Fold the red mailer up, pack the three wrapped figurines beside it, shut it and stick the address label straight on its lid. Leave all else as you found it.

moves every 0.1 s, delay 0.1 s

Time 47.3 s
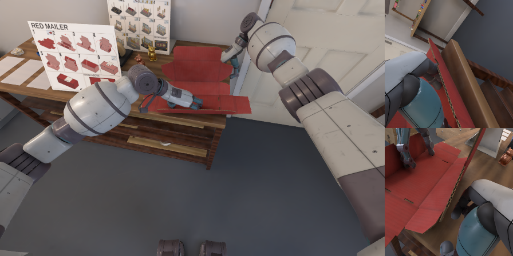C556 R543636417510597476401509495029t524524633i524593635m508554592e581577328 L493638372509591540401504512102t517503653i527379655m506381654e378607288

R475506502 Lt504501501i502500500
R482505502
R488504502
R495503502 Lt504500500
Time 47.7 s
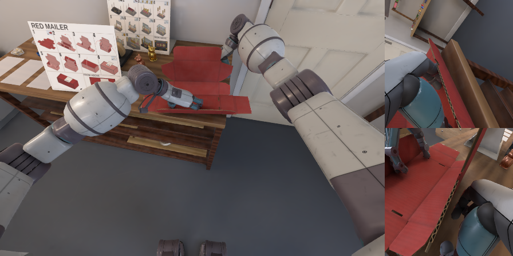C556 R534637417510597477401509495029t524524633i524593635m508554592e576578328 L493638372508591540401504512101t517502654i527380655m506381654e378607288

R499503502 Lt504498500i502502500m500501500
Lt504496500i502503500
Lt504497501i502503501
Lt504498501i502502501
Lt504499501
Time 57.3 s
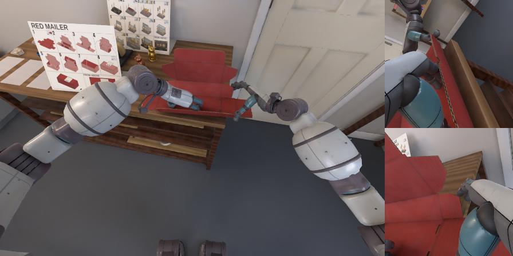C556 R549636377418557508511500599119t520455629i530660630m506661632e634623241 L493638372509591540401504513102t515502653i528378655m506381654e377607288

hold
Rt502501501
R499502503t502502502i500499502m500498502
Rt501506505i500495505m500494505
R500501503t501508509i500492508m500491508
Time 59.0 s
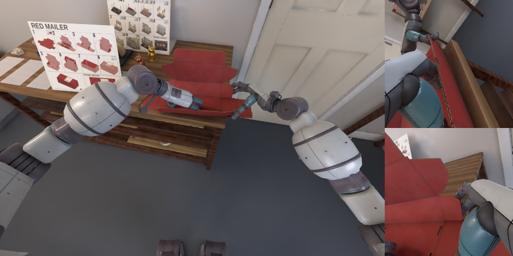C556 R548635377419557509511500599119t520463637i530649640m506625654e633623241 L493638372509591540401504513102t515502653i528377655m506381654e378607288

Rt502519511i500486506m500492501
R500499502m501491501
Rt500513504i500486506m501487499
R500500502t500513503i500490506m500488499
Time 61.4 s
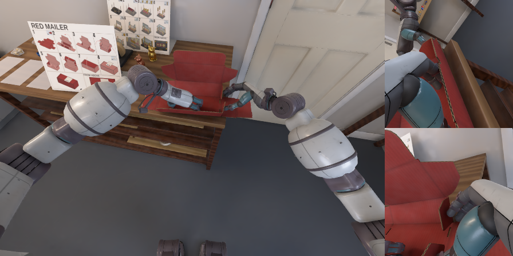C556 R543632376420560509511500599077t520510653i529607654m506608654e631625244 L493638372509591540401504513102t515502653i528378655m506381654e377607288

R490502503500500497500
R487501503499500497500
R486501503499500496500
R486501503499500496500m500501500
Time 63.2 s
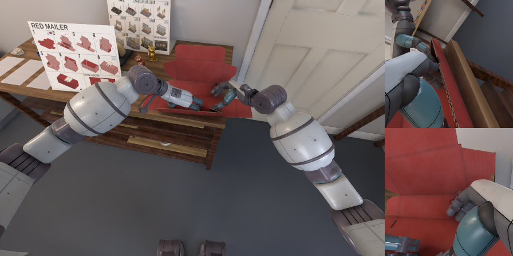C556 R530632377429570508511500599079t521509653i530608654m506608654e624628252 L494638372509591540401504513102t515502653i528377654m506381654e378607288

R526499501500500504500t500496500
R532497500500500504500i500502500
R535495499500500503500t500497500i500502500
R536488499t500499500i500501500
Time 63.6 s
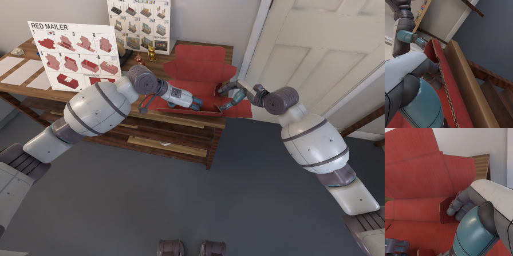C556 R541630376426566508511500599085t521505653i530610654m506611654e632623246 L493638372509591540401504513102t515502653i528377654m506381654e378607288

R535480499500500499500
R531472498499500497500
R527468499499500495500t500501500
R521473500499500496500
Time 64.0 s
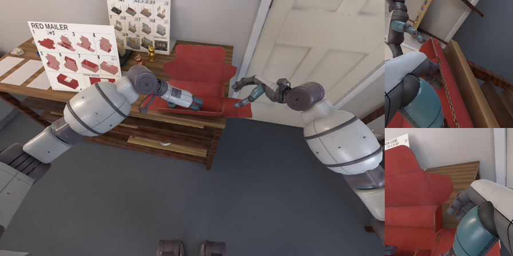C556 R556620375427568509512500599086t521505653i530611654m506611654e642613244 L493638372509591540401504513102t515502653i528377654m506381654e377607288

R514482501499499497500
R506492501
R502498502
hold
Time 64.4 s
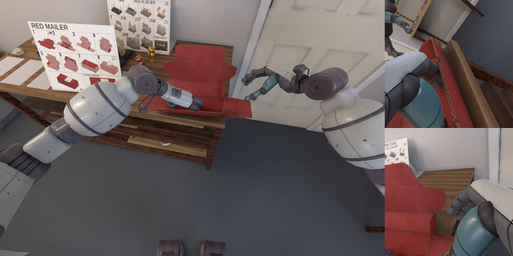C556 R561613374430571508511500599085t521505653i530611654m506611654e645609245 L493638372509591540401504513102t515502653i528377654m506381654e378607288

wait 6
Rt500499500m500499500
Rt500496501i498505501m500485496
Rt500489501i495509501m501463481
Rt501486500i493515499m502452459
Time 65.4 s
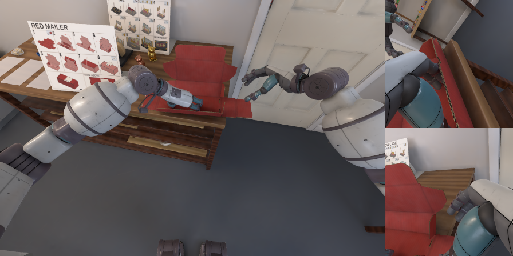C556 R561613374430571508511500599084t521500654i528616655m506593649e645609245 L493638372509591540401504513102t515502653i528377654m506381654e378607288

Rt501486498i494513498m502462448
Rm502481459
Rt500496499m501494479
hold
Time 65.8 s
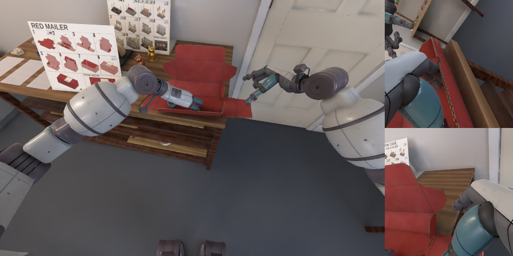C556 R561613374430571508511500599084t522487652i522628653m508555595e645609245 L493638372509591540401504513102t515502653i528377654m506381654e378607288

Rm500499498
R500502503500499499500t500504501i499497501
R500503503502495498500t500507501i499494501
R501505503505489496500t499509501i499491501
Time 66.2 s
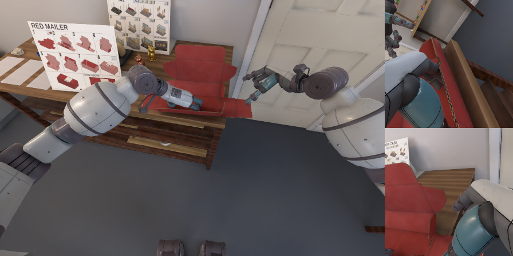C556 R561613374431572506508498600079t522490653i521624654m508554593e646609246 L494638372509591540401504513102t515502653i528377654m506381654e378607288

R503508504509483493500t500510500i500490500
R504509504511479491500t500511500i500494499
R504510504512476490500t500511500
R504510503512475489500t500511500i500496499
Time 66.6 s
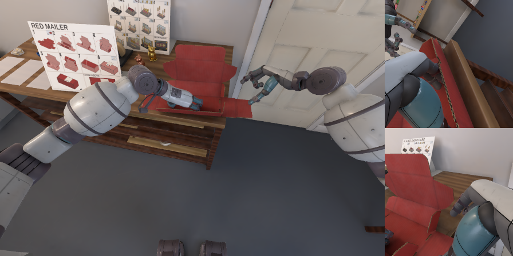C556 R563616375440580499477484596059t522503653i521612655m508554593e647605250 L493638372509591540401504513102t515502653i528377654m506381654e378607288

R503510503512475489500t500510498i500493499
R503510503512475490500t501510492i500490496
R503510503512474490500t502511485i501490491
R503510503513474489500t502510482i502490485
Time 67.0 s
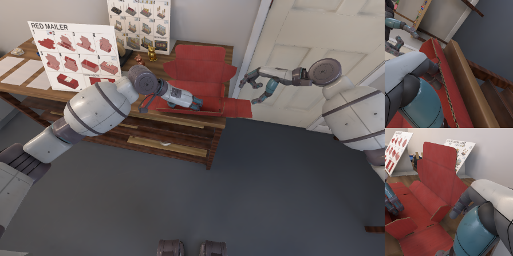C556 R565620375454589495440473575039t523518646i522601651m508554593e645605257 L493638372509591540401504513102t515502653i528377654m506381654e378607288

R503510502513475489500t501505490
R503510502512475489500t500502494i501497492
R503510502512475489500t500502498i499500502
R503513502511476491500t500501498i501498496
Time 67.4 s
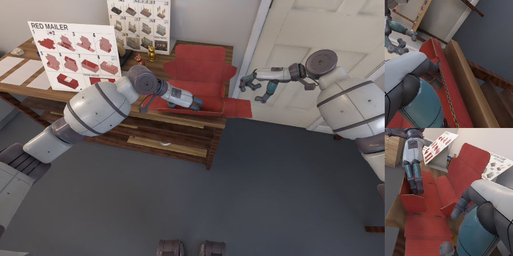C556 R567624375471596499413474542030t524524634i524595639m508554593e641604265 L493638372509591540401504513102t515502653i528377654m506381654e378607288

R504517501509480495500t501500499i501498496
R504522500507484499500t500499500
R505526500505488504500
R505525500502492506500
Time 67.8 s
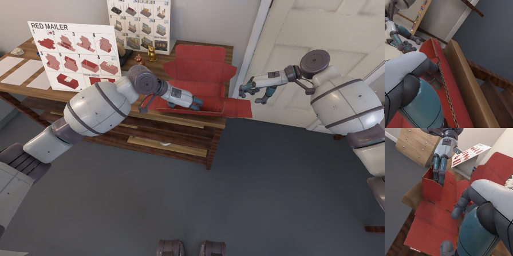C556 R569632375472596504405471515029t524524633i525593635m508554593e638606267 L494638372509591540401504513102t515502653i528377654m506381654e378607288

R503520500500496506500
R502512501500498504500
R501507501
hold
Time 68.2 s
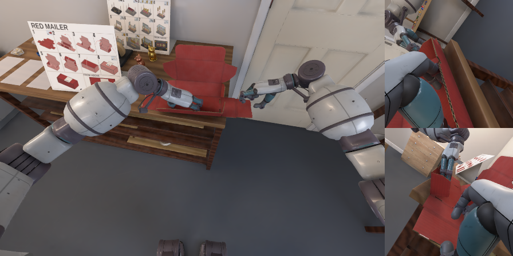C556 R569638374465594504407465510029t524524634i525593635m508554593e636609266 L493638372509591540401504513102t515502653i528377654m506381654e378607288

hold
R500501502
hold
Ri503495503
hold
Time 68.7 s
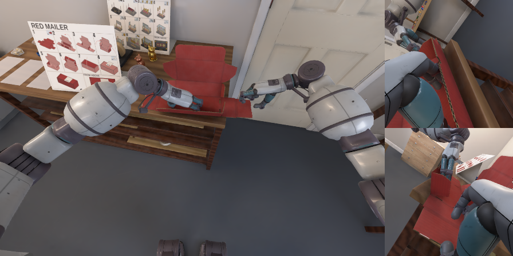C556 R569638374466594504407466511029t524524634i525592635m508554593e636609267 L493638372509591540401504513102t515502653i528377654m506381654e378607288

Ri504490497
Ri503490497
Ri503490496
Ri502490496
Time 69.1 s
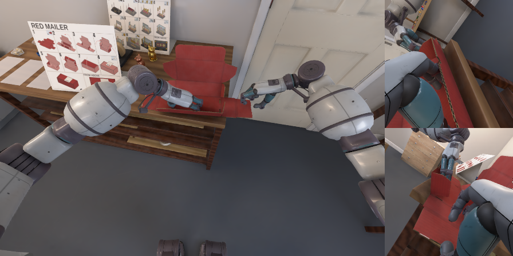C556 R569638374466594504407466511023t524524634i529581634m508554593e636609267 L493638372509591540401504513102t515502653i528377654m506381654e378607288

Ri501491495
Ri501491495
Ri500491494
Ri500492494
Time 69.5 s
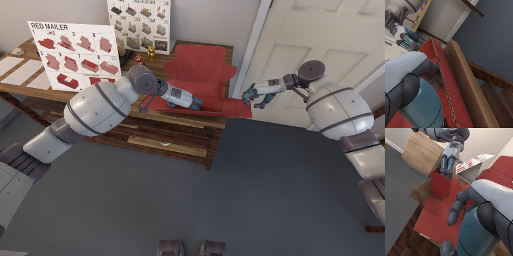C556 R569638374466594504407466511018t524524634i531570629m508554593e636609267 L493638372509591540401504513102t515502653i528377654m506381654e378607288

Ri500492494
Ri499493493
Ri499493493
R500502502i498494493
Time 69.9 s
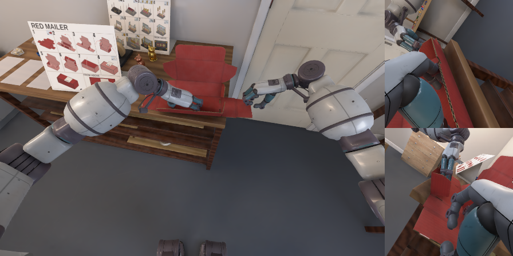C556 R569638374466594504407466511013t524524634i531559620m508554593e636609267 L493638372509591540401504513102t515502653i528377654m506381654e378607288

R500505502i498494493
R500508501i499494493
R499512499i500495492
R499515499i500495492
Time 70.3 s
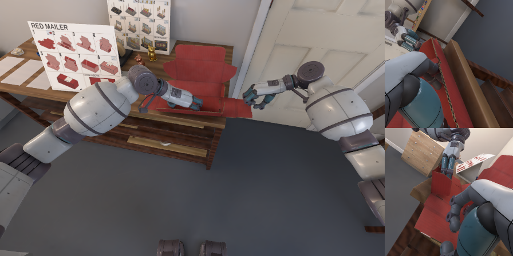C556 R569640374466594504407466511009t524523634i529552611m508554593e636610266 L494638372509591540401505513102t515502653i528377654m506381654e378607288

R498516500500501500500i500495492
R496515500i500496492
R493512501i500496492
R489509502i500497492
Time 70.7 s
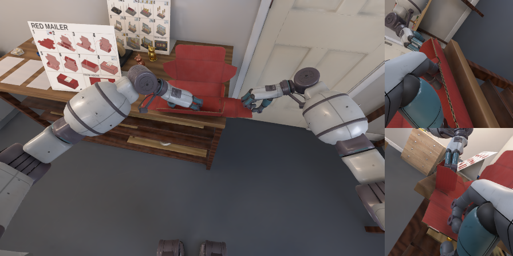C556 R568646373466594504407465511006t524523634i529546601m508554593e634613264 L493638372509591540401505513102t515502653i528377654m506381654e378607288

R487505503i500498492
R486501503i500499494
R489496503i500500496
R493491503
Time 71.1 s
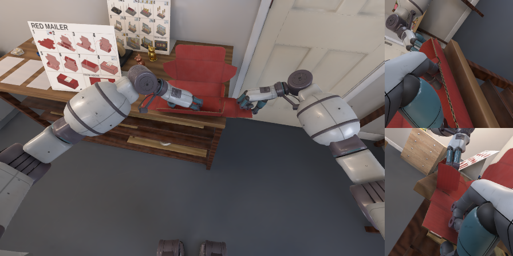C556 R562646373466594504407466511005t524523634i529544591m508554593e632614266 L494638372509591540401505513102t515502653i528377654m506381654e378607288

R496486503e504493504
R496482502
R495476502500500499500
R492471503499500498500
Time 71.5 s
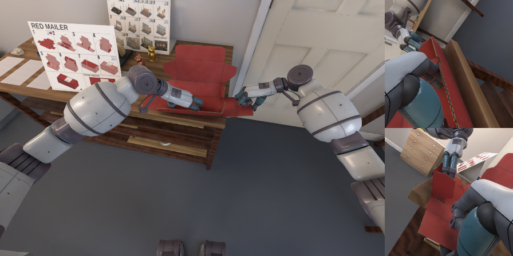C556 R560639373466594504407466511005t524523634i529544590m508554593e634611268 L493638372509591540401505513102t515502653i528377654m506381654e378607288

R488470504499500498500
R484471504499500498500
R479473504499500497500
R476476505500500496500
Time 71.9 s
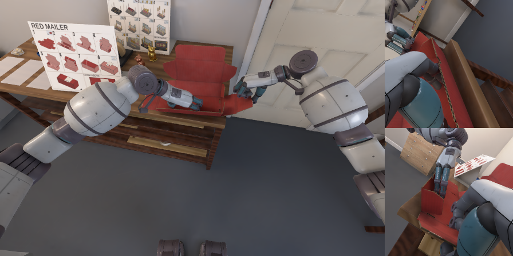C556 R555626374470595503406469512006t524523634i529544590m508554593e633607274 L493638372509591540401504513102t515502653i528377654m506381654e378607288

R473480505500500496500
R470482506499500497500
R468486506499500498500
R467489506
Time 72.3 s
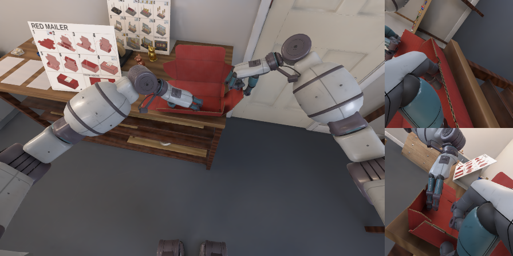C556 R543616376475597503404475512006t524523634i529544590m508554593e629605282 L493638372509591540401505513102t515502653i528377654m506381654e378607288

R466494505
R466497506500500501500
R466503506500500504500
R467506506501500507500e483511505
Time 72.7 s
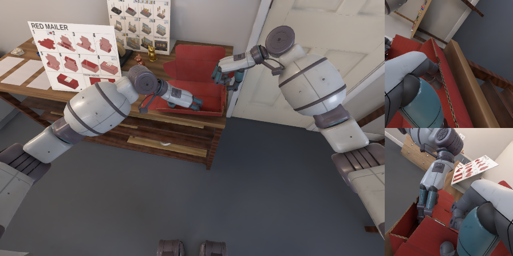C556 R528613378475597503404474512006t524523634i529544590m508554593e620607289 L493638372509591540401504513102t515502653i528377654m506381654e378607288

R469511505501500509500
R471515505501500511500
R477517505501500510500
R484515504501500508500
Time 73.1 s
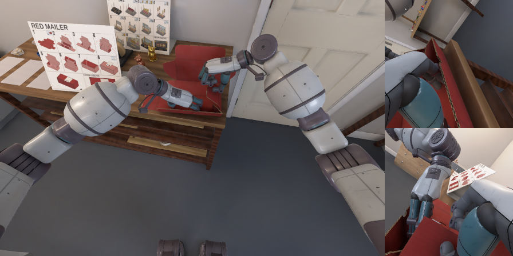C556 R514617379462592504408462511006t524523633i529544590m508554593e613614288 L493638372509591540401505513102t515502653i528377654m506381654e378607288

R492510503501500505500
hold
hold
R505500501499500497500
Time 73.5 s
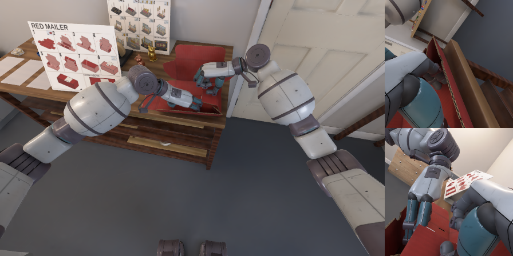C556 R511619380457590505411456511005t524523633i529544590m508554593e611616287 L493638372509591541401504513102t515502653i527377654m506382655e378607288

R511495500499500493500
R520488500499500489500
R527483499498500485500
R534480499498500484500
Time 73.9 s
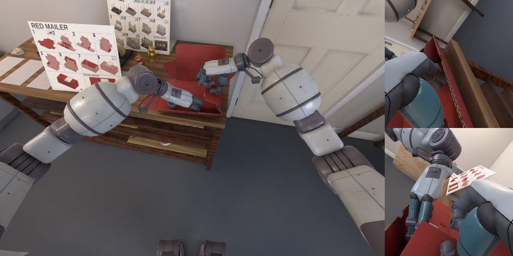C556 R518616379468595504406468511005t524524633i529544590m508554593e618608290 L494638372509591541401504513102t515502653i527377654m506381654e378607288

R538480498497500485500
R542482497497500486500
R543484497498500488500
R540486498498500489500
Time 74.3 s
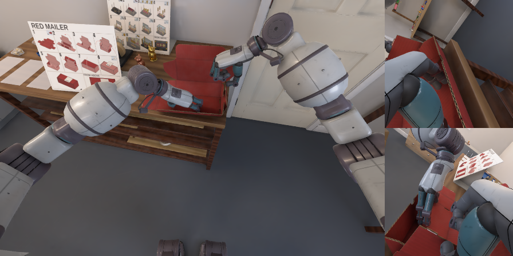C556 R536607377490599501401490512005t524524633i529544590m508554593e627597292 L494638372509591540401504513102t515502653i527377654m506381654e378607288

R535489498498500490500
R526493499498500493500
R517496501499500495500
R508499502
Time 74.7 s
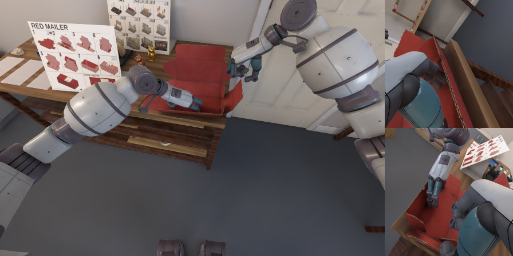C556 R550602375502600500401502513005t524524633i529544590m508554593e632590291 L493638372509591541401505513102t515502653i527377654m506381654e378607288

R502501502
hold
hold
Rt500500501i500499505
Rt501494509i501504532
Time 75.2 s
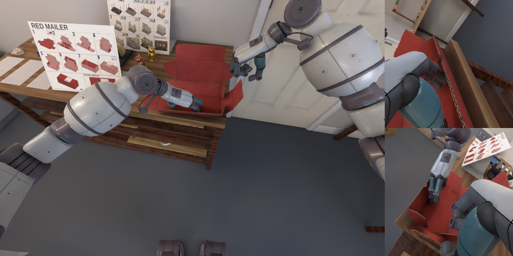C556 R551602375503600500401503512005t524524634i529544591m508554593e633590291 L493638372509591540401505513102t515502653i527377654m506381654e378607288

Rt501482518i500534560
Rt501472518i497571557
Rt501471509i494572531
Rt498481501i494550503
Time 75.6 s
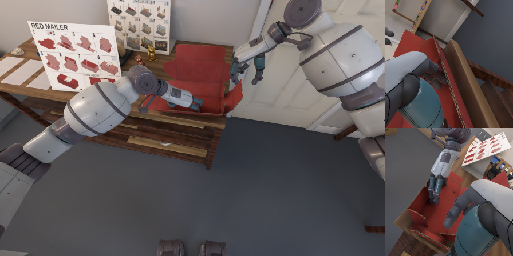C556 R551602375503600500401503512063t525496654i527605658m508554593e633590291 L493638372509591540401505513102t515502653i527377654m506381654e378607288

Rt497492499i495524495
Rt496495499
hold
Rt499503501i499500500
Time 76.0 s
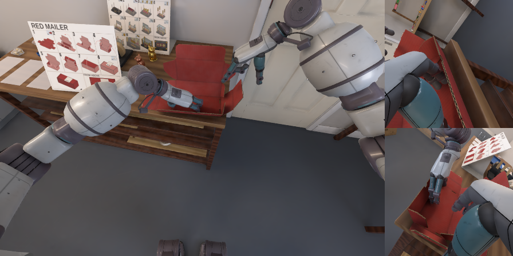C556 R551602375503600500401503512084t521487652i522629653m508554593e633590291 L493638372509591540401505513102t515502653i527377654m506381654e378607288

Rt500508501i499494501 L499512502
Rt500511501i499491501 L499508503t507503500i502501500m500498500
Rt500511501i500490501 L499499504498499501500t507504500m500497500
Rt500511500i500490500 L499487506496497501500t506505500i502501500m500497500
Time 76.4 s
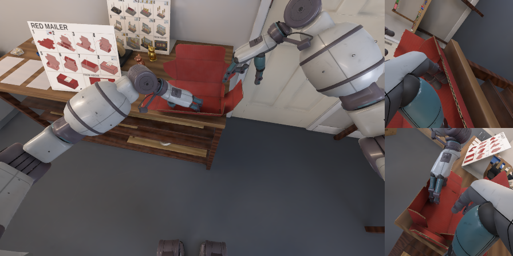C556 R551602375503600500401503512069t521498653i521619654m508554593e633590291 L493637372509592539401504513103t518503653i529378654m506380654e378606288

Rt500511500i500490500 L498471509492493502500t504505500m500498500
R498500499501500500500t500510500i500490500 L497458512486489502500t501502500
R491503498504499500500i501493500m500500499 L495454515482486502500
R481506498509499500500t500499500i500499500m501500500 L492457516479483501500t500499500
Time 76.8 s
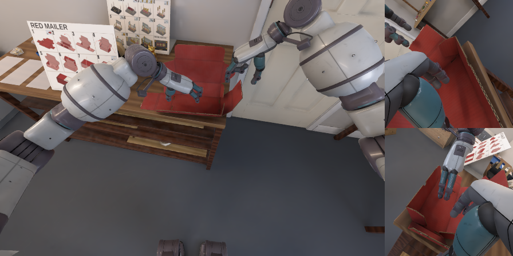C556 R550602375504600502401503512051t521509654i521607655m508554593e632590290 L492622376502597522400503497108t522507653i530378654m506378654e382599298

R469509498515499500500t500501500i500499500m501500500 L486468513479481498500
R458511497521500500500t500506500i500492500m500500499e497517490 L481480509481479494500
R452515495523499501500t500515499i501483499m500499496e495521489 L476489506482478492500
R453518496522499501500t500500499i500501500m499500500 L474495503483477491500
